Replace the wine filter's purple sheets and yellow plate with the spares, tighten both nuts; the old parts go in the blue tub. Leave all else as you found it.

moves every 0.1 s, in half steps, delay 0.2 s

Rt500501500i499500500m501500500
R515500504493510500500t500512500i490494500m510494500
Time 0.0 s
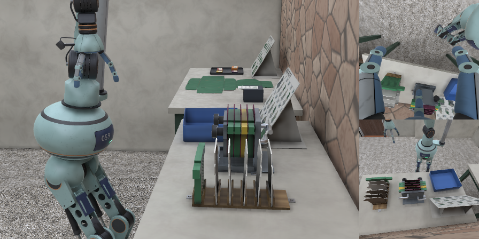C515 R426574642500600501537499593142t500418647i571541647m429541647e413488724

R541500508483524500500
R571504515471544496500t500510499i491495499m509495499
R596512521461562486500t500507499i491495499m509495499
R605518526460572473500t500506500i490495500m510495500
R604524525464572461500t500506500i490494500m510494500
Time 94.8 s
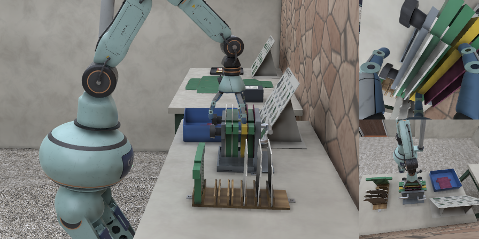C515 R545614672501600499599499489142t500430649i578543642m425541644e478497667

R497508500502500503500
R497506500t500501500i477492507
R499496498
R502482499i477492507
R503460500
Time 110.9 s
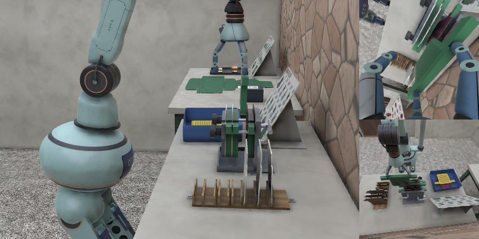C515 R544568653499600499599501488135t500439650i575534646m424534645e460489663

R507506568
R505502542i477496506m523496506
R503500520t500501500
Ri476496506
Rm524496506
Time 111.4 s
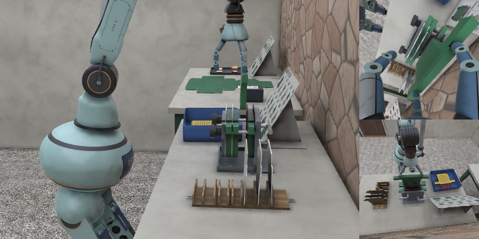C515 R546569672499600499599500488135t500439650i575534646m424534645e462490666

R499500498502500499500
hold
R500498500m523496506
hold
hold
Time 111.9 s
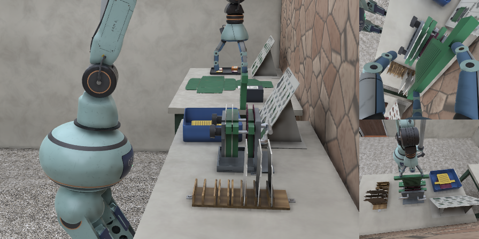C515 R547569672500600500599500488135t500439650i575534646m424534645e462490666

R500504503
R501508504i477496506
R500508503t500499500
R500506500
R500506500
R500506500
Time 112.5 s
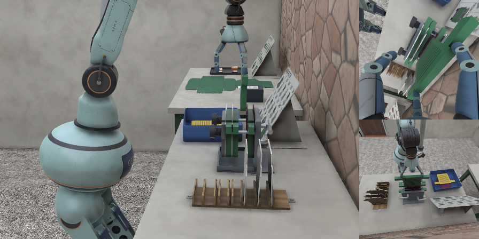C515 R547571672500600500599500488135t500439650i575534646m424534645e462490667

R500506500
R500506500i476496506
Rt500501500
hold
hold
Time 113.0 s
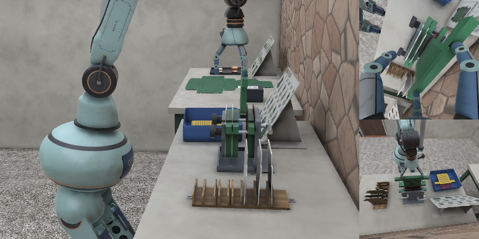C515 R547573672500600500599500488135t500439650i575534646m424534645e463490667

R497518500502498499500
R496538498502498496500
R493552498501500494500
R493556498
R496560498500500497500
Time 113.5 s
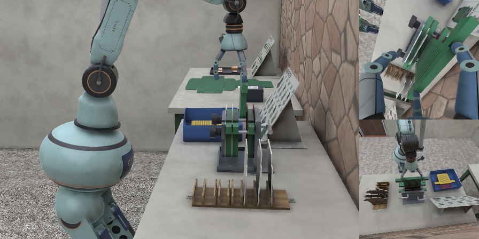C515 R546579672501600501599499489135t500440650i575534646m424534645e463490666

R502562499t500499500
R503566498i477496506
R506566498
R504564499500500497500
R503562500
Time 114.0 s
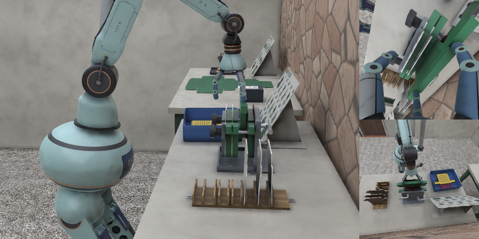C515 R546597672502600501599498489135t500439650i575534646m424534645e468492667

R502552499i476496506
R500540500t500501500
R500530500
R500522500
R500510500
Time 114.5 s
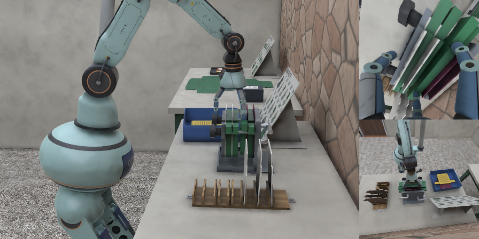C515 R547612672503600501599497489135t500439650i575534646m424534645e476496667

hold
hold
R500500500t500499500i478494506m522494506
Rt500490498i485498504m514498504
Rt500478494i499507498m501507498
Rt500467488i508512492m492512493
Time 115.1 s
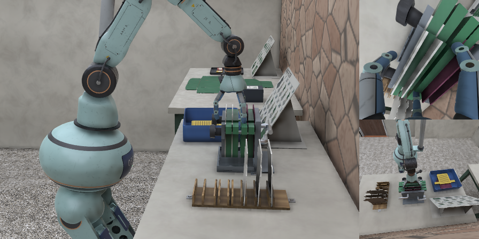C515 R547614672503600501599497489135t500439650i575534646m424534645e477497667

Ri510513491m491513491
Ri510511491m492512492
Rt500495497i507510493m496506496
Ri502504498m499502500
Ri499500501
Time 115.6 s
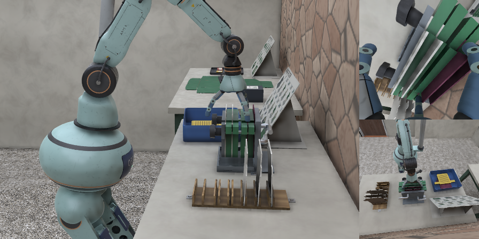C515 R547614672504600501599497489142t500404638i585548636m416548637e477497667

Rm501499501
Ri498498502
hold
R497498500
R497496500
R497496500
hold
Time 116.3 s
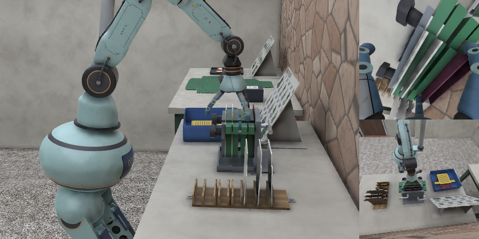C515 R547613672504600501599497489142t500403637i584549637m416549637e477497667

R498496501
R498480501
R500460500t500506504i495497504m506497504
R500438500t500512508i490494508m511494508
R499428496t500512508i490494508m510494508
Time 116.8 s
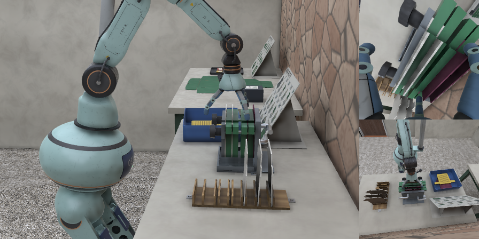C515 R546611672503600501599497489142t500403637i584549637m416549637e475496667

R501430476t500510505i490494506m509494506
R503446452t500508502i489493503m510494503
R504476434500500503500t500507501i489494502m511494502
R502502422i488493501m511493501
R503514416t500504500i489494500m510494500
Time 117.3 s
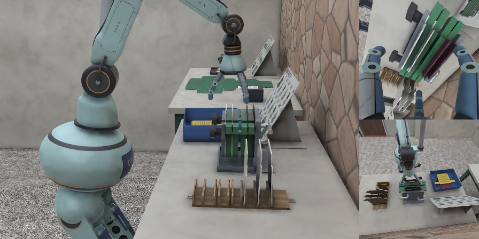C515 R546594667504600501599496489142t500419646i570540646m429541646e467492665

R502516415t500506500i490494500m510495500
R503516416498502501500t500510500i490494500m510495500
R504514418t500510500i489494500m510494500
R503514416t500509500i490494500m510494500
R501516418498500501500t500509500i490494500m510494500
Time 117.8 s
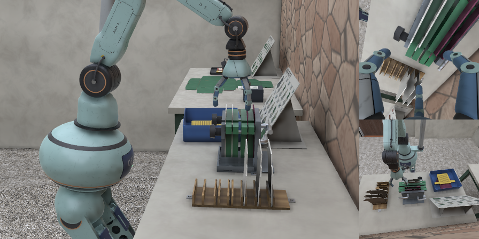C515 R547597644502600502599498489114t500429647i554531647m446532647e471494659

R503514419t500509500i490494500m510494500
R503516419t500509500i490494500m510494500
R503516416496500501500t500509500i490494500m510494500
R502514415t500510500i489494500m511494500
R501514418498500501500t500510500i489494500m511494500
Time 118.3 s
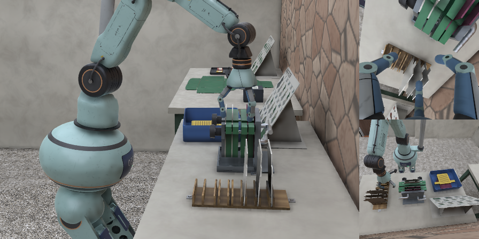C515 R548601621501600502599499489081t500444647i538522647m461523647e476498651

R501516418t500512500i489494500m511494500
R503516419498500501500t500512500i489494500m511493500
R502514425t500512500i495497500m505497500
R503510442t500512500i495497500m505497500
R502506460t500513500
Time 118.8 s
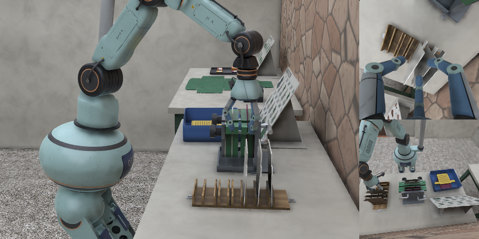C515 R548605598500600501599500489046t500461647i523513647m476514647e482505640

R501502482t500502499i497498499m503498499
Rt500505498i491495496m510495496
R500500500t500502499i498499499m503498499
Rt500509498i493496497m508496497
Rt500512496i489494494m511493494
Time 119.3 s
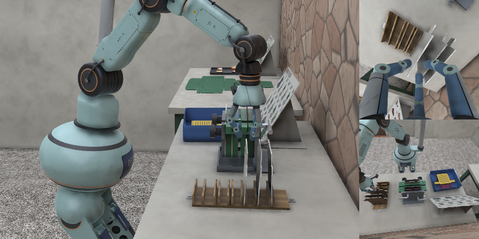C515 R549606589500600501599500489027t500473646i516509646m483510646e484508635

Rt500501502i504503502m496502502
Rt500497503
Rm490506504
R500504500
R500516500
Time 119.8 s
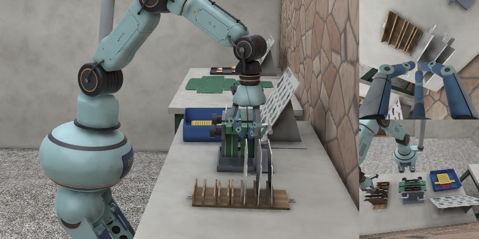C515 R549606589500600500599500489021t500480647i515509646m485509646e484508635

R501528502i501500500
R503534500
R501534502
R500528500
R500522500t500506499i496498500m504498500
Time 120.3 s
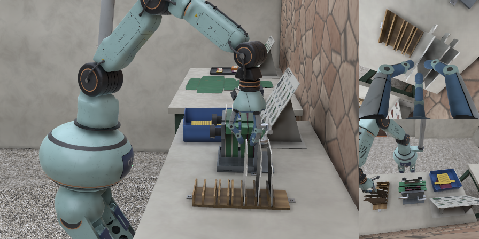C515 R549612589500600500599500489026t500479647i518511646m482510646e486510634

R496512501
R491502502t500505500i496498500m504498500
R488498501t500504500i496497500m504498500
R488500501t500504500i496497500m504498500
R493500501t500505500i496497500m504497500
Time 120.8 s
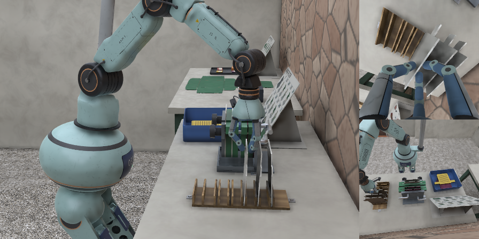C515 R548616589500600500599500489017t500484646i515509647m485509646e487511633

R497500500t500504500i495497500m504497500
Rt500505500i495497500m504497500
Rt500499500i500500499m505497500
Ri501500499m505497499
Rm506496499
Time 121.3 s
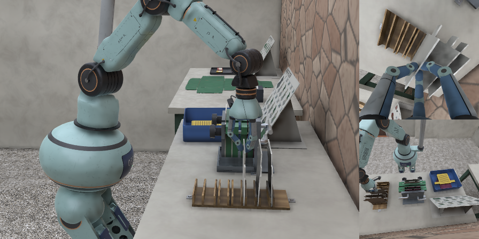C515 R547616589500600500599500489007t500489647i510506647m490506647e486510633

Rt500506498i495497498m504497497
Rt500510497i490494496m507495495
R500498500t500512495i487493494m510493493
R500480500i489493494m510493493
R500460500i491493494
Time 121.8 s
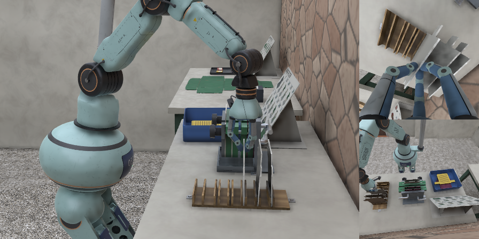C515 R547616589500600500599500489003t500489647i508505646m494505647e486510633

R500438503
R501424504m509493493
R503410513
R504404525
R505406542
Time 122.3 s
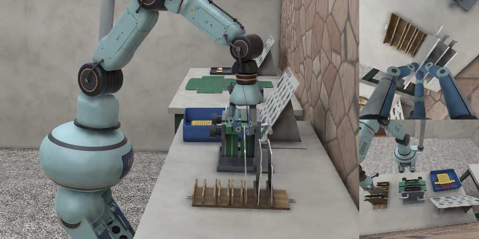C515 R547604590500600500599500489001t500490647i506505646m494505646e482506636

R503414559500500503500
R504428576
R506444589502500503500
R506450595502500503500
R506452595501500504500
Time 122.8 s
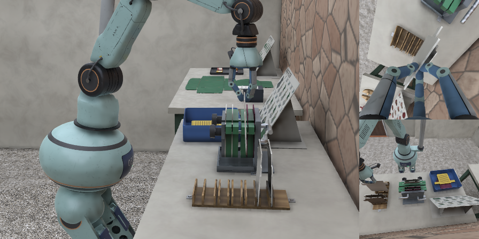C515 R548578606499600499599501489001t500490647i506505646m494505646e473497648

R505456598
R507460599502500503500
R509468602
R510478604
R510490607
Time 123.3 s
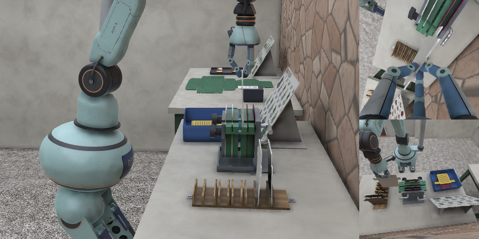C515 R549567630496600500599503489001t500490647i506505646m494505646e469493656

R511496608m508493494
R513498604
R512500597
R508512575
R505524552
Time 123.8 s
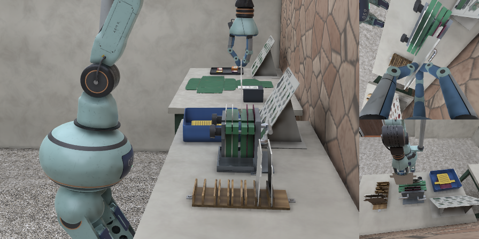C515 R552564659496600500599504489001t500490647i506505646m494505646e468492664

R504530525
R502528509t499510494
R500518500
hold
Rt499510495m508493495
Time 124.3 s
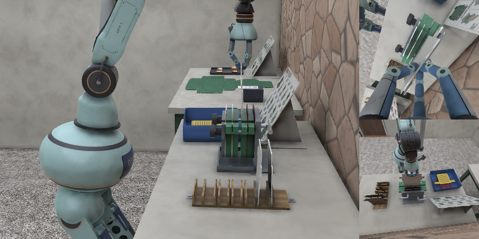C515 R553570671496600500599504489001t500490647i506505646m494505646e470493667

hold
Rt499510495m508494495
Rt499510495
Rt499510495
Rt499511495
R498500501t499510495
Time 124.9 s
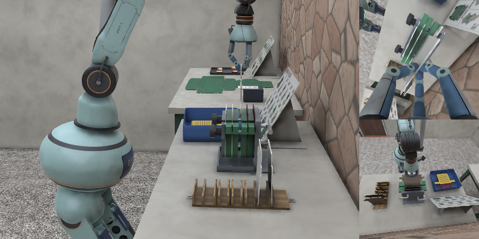C515 R553570671496600500599504489001t500490647i506505646m494505646e470493667

R495504504500498500500t499510495
R492508506500496500500t499510495m508493495
R494510505t499510495
R498510501t499510495
R500510500t499510495
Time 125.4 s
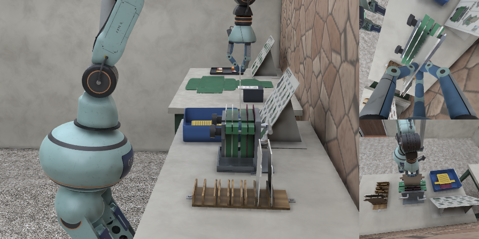C515 R552571672496600500599504490001t500490647i506505646m494505646e470493667

R500508500t499510495
R500508500t499510495
R499508498t499510495
Rt499510495
R500500500t499510495
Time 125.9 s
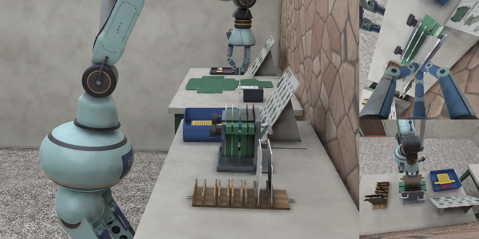C515 R552574672496600500599504491001t500490647i506505646m494505646e470493667

Rt499510495
Rt499510495
R500502500t499510495
R500516497503500500500t499510495
R501534494t499510495
R502552493504500502500t499510495
R501564494504500502500t499510495
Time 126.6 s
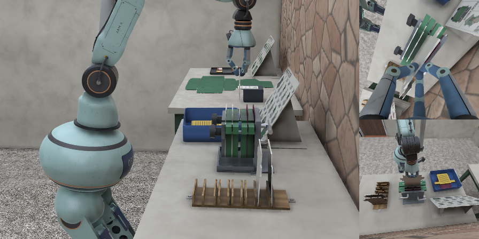C515 R552576672496600501599504491001t500490647i506505646m494505646e470493667

R500570497t499510495
R499568498t499510495
R499568498t499510495
R500566500t499510495
R500554500t499510495
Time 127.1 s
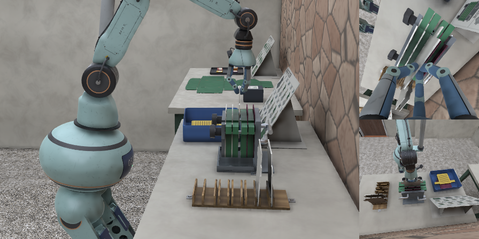C515 R552595671495600503599506491001t500490647i506505646m494505646e477497666

R500542500t499510495
R498530501t499510495
R500522500t499508496i494494496m506495496
R500510500t500503499i498498499m502498499
R500502500t500499500i501501500m499501500
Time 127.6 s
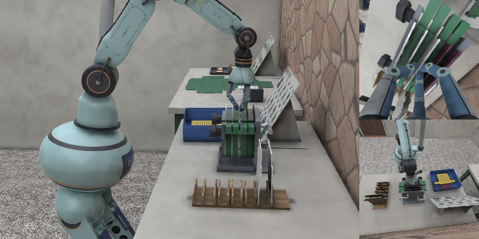C515 R552607671495600503599506491001t500490647i506505646m494505646e481499666

Rt500497500i503502500m497502500
Rt500495500i504502500m496502500
hold
Rt500497500
Rt500497500
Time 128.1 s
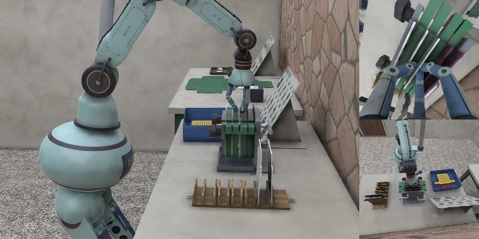C515 R552608671495600503599505491007t500487647i509507646m491507646e482500666

hold
hold
R500498500
R500484500
R502472499t500497501i502501500m498501500
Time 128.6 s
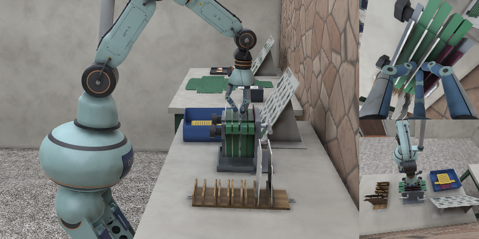C515 R552608671495600503599505491012t500485646i511508646m489507647e482500666

R517472499499500496500t500499500m497501500
R532480498497502492500t500501500i502500500
R534492498495504494500i502500500m498500500
R528498501496502495500
R516500500
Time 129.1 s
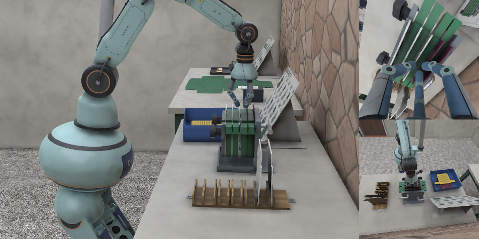C515 R556602670498600502599502490016t500483647i512508646m487508647e481499666

hold
hold
hold
hold
R500514500
R502526499
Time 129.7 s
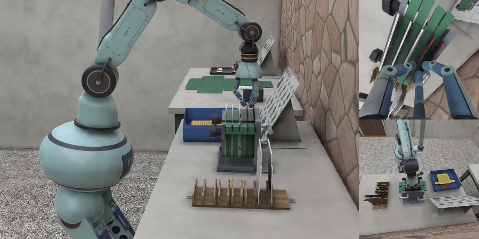C515 R560602670500600500599500489016t500484647i514508646m486508647e482500667

R502528499
R500522500
R497514500
hold
Ri501501501
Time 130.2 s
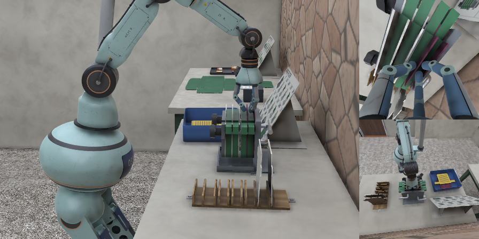C515 R559608670500600500599500489015t500484647i513507646m486507646e485502667

Rt500505500i497499501m504499500
hold
Rt500505500i496499500m504498500
Rt500503500i495498500m504498500
Rt500500499i495498500m504498500
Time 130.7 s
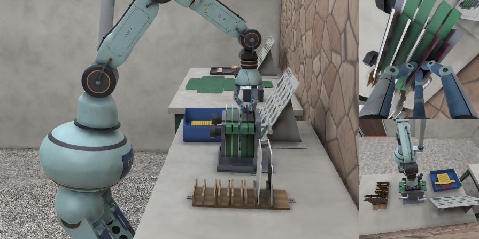C515 R559608670500600500599500489009t500488647i512506647m489506647e485502667

Ri495497500m505497500
Rt500500499i500500499m505497499
Rt500504499i497498498m503498498
Rt500507497i493496495m505496495
Rt500510496i488493493m510494493
Rm511493493
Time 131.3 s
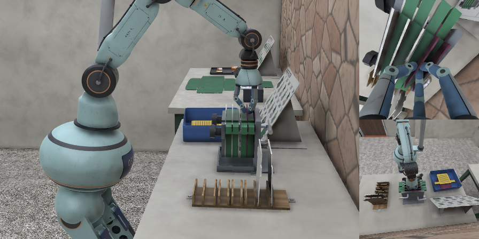C515 R560608670500600500599500489004t500488647i508505647m493505647e485502667

Rt500509496
hold
Rm510494494
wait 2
R496500501
R491500502
R491500502
R491500502
hold
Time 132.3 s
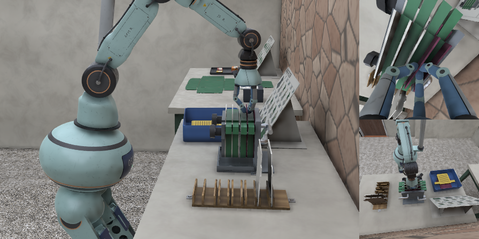C515 R559608670500600500599500489001t500490646i506505646m494505646e484501667

R497496500
R500478500
R503458500
R503438500
R502422503
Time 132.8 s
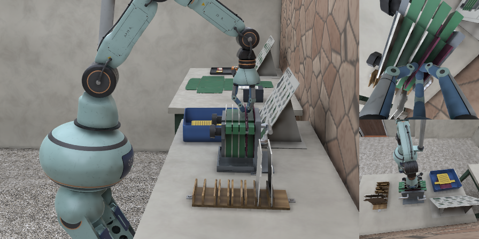C515 R558606670500600500599500489001t500490646i506505646m494505646e483500667

R503402508
R504386512
R504386528499502498500
R505396549
R506432582499500496500
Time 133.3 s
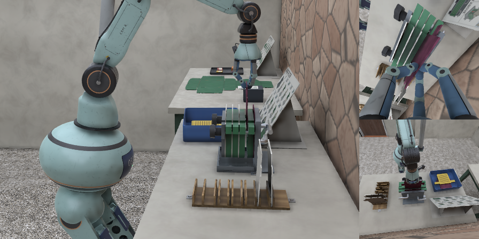C515 R559579673501600500599499489001t500490646i506505646m494505646e474495667

R509466612500500490500
R511488624499500488500
R509496628499500488500
R497508626500498484500
R485520624501498482500
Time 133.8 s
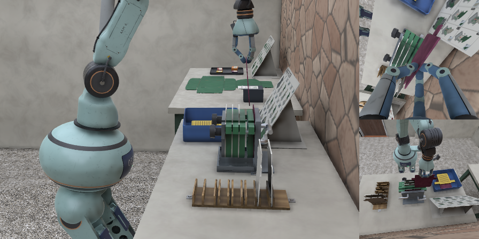C515 R561566696507600498599493489001t500490646i506505646m494505646e473495674

R465532614500498477500
R447546605501496472500
R436554593500496467500
R431560590498494466500
R429562588500494467500
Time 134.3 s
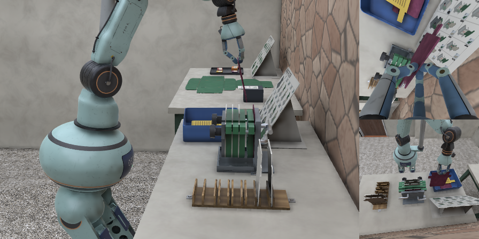C515 R555573728526596497596474491001t500490646i506505646m494505646e468494683

R429564591501494469500
R429564588501496469500
R435564582499496470500
R447566569499496473500
R463566550500498477500
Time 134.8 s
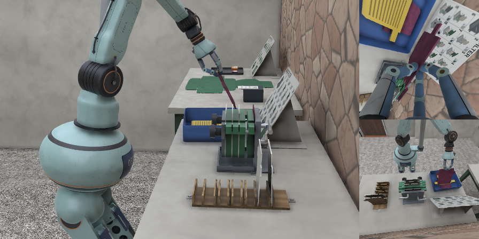C515 R537590752555583497583445495001t500490646i506505646m494505646e461493692

R476568531500500480500
R485570520499500483500
R490572516500500484500
R490574516500498484500
R490574513500498484500
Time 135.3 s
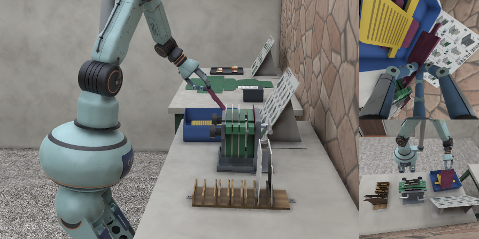C515 R528608765572569497569428498001t500490646i506505646m494505646e463502711

R491570512500500487500
R493556511500500490500
R493540508501500492500
R497520502501500494500
R500508500
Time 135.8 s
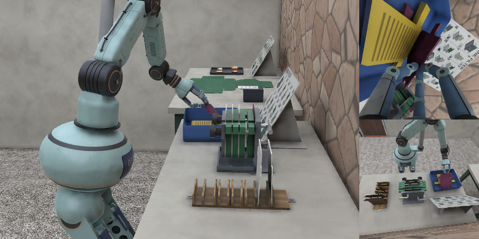C515 R526628769581559497559419498001t500490646i506505646m494505646e466517728

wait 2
Rt500506497i492495495m507495495
Rt500502499i497498499m503498499
Rt500499500i501501500m499501500
Rt500497500i503502500m497502500
Rt500495500i504502500m496502500
Rt500495500i506502500m494502500
